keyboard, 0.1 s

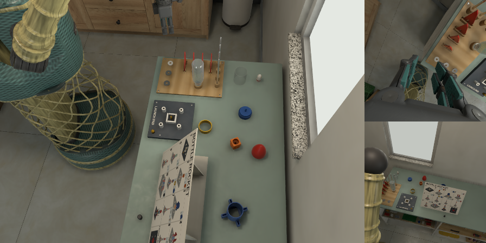R -131 1044 1044, 0 100 0, 16 0 -99, 44. Base. Camera 1236, -5 88 47, 100 6 0

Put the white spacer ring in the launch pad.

> f20 s11
